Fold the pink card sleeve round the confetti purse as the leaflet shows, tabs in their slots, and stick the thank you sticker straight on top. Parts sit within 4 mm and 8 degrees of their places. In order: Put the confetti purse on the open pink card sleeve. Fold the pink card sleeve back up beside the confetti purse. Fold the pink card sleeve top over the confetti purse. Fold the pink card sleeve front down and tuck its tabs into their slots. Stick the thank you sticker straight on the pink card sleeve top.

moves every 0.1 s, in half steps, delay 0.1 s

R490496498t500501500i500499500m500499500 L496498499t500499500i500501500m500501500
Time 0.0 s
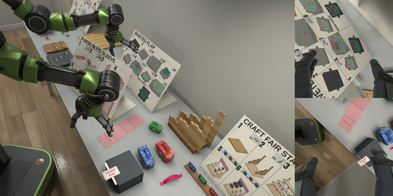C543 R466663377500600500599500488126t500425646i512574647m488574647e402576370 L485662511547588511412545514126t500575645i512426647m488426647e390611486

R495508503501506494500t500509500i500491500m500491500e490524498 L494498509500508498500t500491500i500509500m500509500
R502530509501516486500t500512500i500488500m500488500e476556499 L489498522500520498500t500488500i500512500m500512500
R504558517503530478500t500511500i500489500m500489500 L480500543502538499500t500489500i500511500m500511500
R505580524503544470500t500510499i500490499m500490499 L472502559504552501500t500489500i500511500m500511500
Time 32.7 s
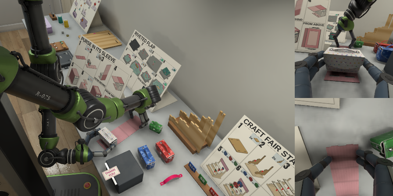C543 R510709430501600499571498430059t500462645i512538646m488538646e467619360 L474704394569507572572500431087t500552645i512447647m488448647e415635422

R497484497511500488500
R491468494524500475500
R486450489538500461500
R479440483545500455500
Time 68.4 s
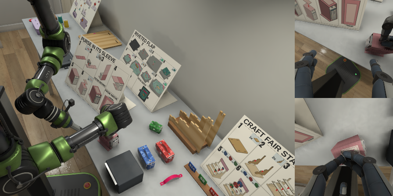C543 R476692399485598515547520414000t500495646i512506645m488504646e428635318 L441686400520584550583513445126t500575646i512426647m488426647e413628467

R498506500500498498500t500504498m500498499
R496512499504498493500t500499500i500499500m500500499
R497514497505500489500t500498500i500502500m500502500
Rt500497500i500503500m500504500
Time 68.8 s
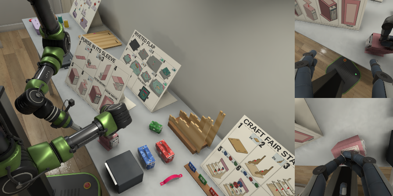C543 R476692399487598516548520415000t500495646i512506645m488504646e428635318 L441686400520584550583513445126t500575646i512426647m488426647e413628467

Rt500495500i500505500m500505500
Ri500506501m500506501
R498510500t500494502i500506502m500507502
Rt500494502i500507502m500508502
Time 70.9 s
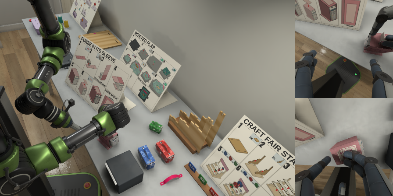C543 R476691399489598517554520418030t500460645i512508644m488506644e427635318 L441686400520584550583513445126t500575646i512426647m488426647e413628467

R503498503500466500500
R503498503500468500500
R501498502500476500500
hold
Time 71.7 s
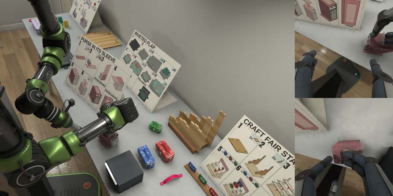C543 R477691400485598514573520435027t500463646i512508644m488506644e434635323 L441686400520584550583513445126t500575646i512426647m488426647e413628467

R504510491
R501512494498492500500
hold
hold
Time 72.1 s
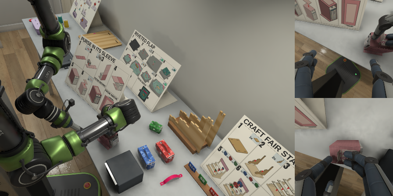C543 R477692399484598513577520439027t500463646i512508644m488506644e435635324 L441686400520584550583513445126t500575646i512426647m488426647e413628467

R498504500500500500500
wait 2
R498498500m500502501
R498494500500502500500
R500494502500508500500
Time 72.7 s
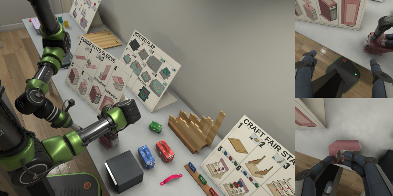C543 R478692399484598512577520440026t500463646i512507643m488505644e435635325 L441686400520584550583513445126t500575646i512426647m488426647e413628467

R501496502500514500500
R501502502
R500506500500508500500
R498508500
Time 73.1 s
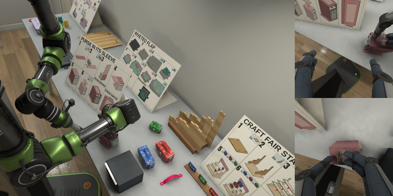C543 R478692399485598513574520435027t500463646i512508644m488507644e435635324 L441686400520584550583513445126t500575646i512426647m488426647e413628467

hold
hold
R496506499m500502501
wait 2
Rt500517500i500502501
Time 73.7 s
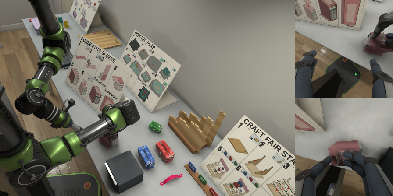C543 R478693399485598513573520434026t500463646i512507643m488505643e434635324 L441686400520584550583513445126t500575646i512426647m488426647e413628467

hold
Rt500515500
hold
Rt500503500
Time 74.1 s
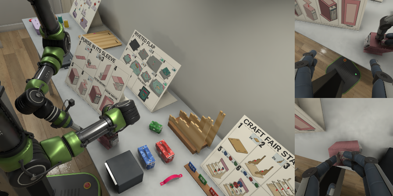C543 R478693399485598513573520434011t500478646i512507643m488505643e434635324 L441686400520584550583513445126t500575646i512426647m488426647e413628467

hold
hold
hold
hold
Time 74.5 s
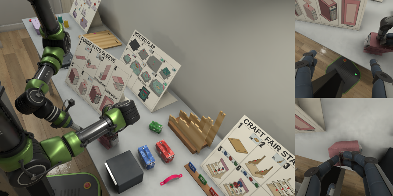C543 R478693399485598513573520434008t500481646i512507643m488505643e434635324 L441686400520584550583513445126t500575646i512426647m488426647e413628467

hold
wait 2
Rt500483500
R499504498
Rt500483500
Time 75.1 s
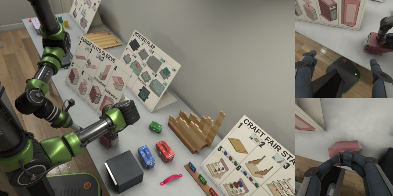C543 R478693399485598513573520434010t500479646i512507643m488505643e434635324 L441686400520584550583513445126t500575646i512426647m488426647e413628467

Rt500488499
hold
hold
hold
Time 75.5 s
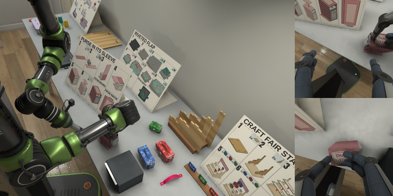C543 R478693399485598513573520434029t500460645i512507643m488505643e434635324 L441686400520584550583513445126t500575646i512426647m488426647e413628467

hold
hold
R497490497
R499478498499500498500
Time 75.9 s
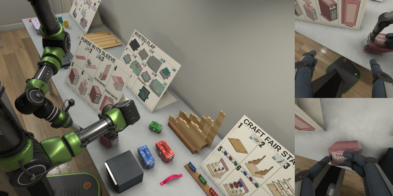C543 R478693399485598513573520434030t500458645i512506643m488505643e434635324 L441686400520584550583513445126t500575646i512426647m488426647e413628467

R504478491492498490500
R511490486486498482500
R512504484486498482500
R507514489489500487500
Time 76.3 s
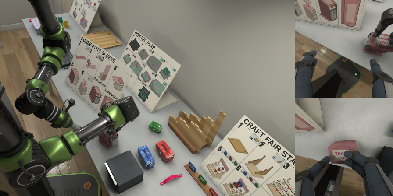C543 R479690398490599509574514434033t500458645i512509644m488507644e434635323 L441686400520584550583513445126t500575646i512426647m488426647e413628467

R503516495
R500516498497500495500
R500510498497500495500
R498506500494500492500
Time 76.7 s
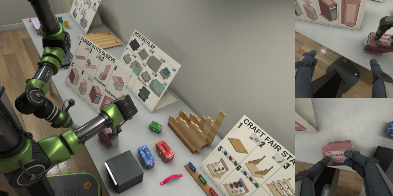C543 R480692397495600504575506434032t500458645i512509644m488507644e434635323 L441686400520584550583513445126t500575646i512426647m488426647e413628467

R496504501490500490500
R496504501491500488500t500500501
R496506499492500490500
R499504498495500495500t500500502
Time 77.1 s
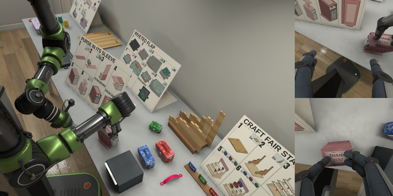C543 R480692397500600500575500434032t500458645i512509644m488507644e433635323 L441686400520584550583513445126t500575646i512426647m488426647e413628467

R499490498498500500500t500500503
R501474496501500504500
R500460498505500505500t500499501
R500454498507500506500t500500499
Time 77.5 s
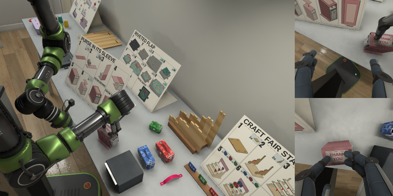C543 R480690397501600499575499434033t500458647i512509644m488507645e433635323 L441686400520584550583513445126t500575646i512426647m488426647e413628467

R499466498505500505500t500500498
hold
hold
hold
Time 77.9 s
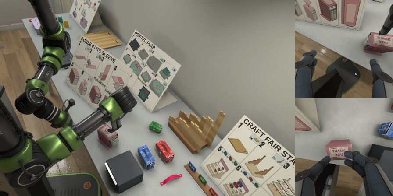C543 R480684397497600502575504434033t500458646i512509644m488507645e434635323 L441686400520584550583513445126t500575646i512426647m488426647e413628467

hold
R487482485t500505500i500526503m500524502
R474464471t500497500i500535503m500534503
R459442456t500488500i500535503m500541502
R452432448t500486500i500527500m500530500
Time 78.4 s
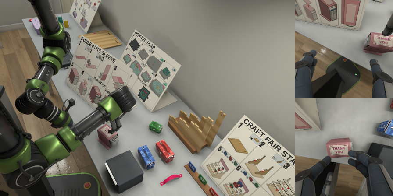C543 R479682395497600502575504434047t500460646i512526647m488523647e432635322 L441686400520584550583513445126t500575646i512426647m488426647e413628467

R456436451
R464448459
R477468474
hold
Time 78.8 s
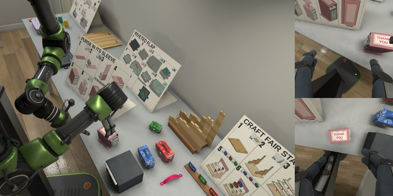C543 R472671387498600503575504434088t500446646i512551647m488552647e425635315 L441686400520584550583513445126t500575646i512426647m488426647e413628467

hold
hold
hold
hold
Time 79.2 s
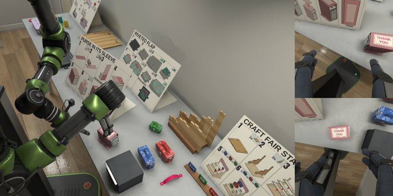C543 R470669385497600502575504434089t500446646i512552647m488553647e424635315 L441686400520584550583513445126t500575646i512426647m488426647e413628467

hold
hold
hold
hold
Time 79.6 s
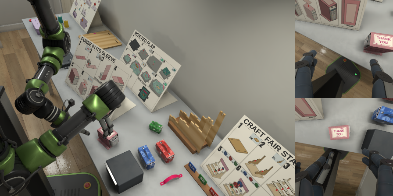C543 R470669385497600502575504434089t500446646i512552647m488553647e425635315 L441686400520584550583513445126t500575646i512426647m488426647e413628467

hold
hold
hold
hold
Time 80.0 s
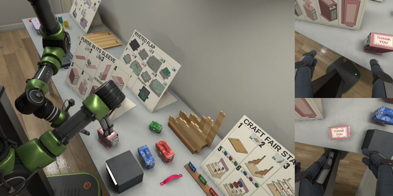C543 R470669385497600502575504434089t500446646i512552647m488553647e425635315 L441686400520584550583513445126t500575646i512426647m488426647e413628467

done
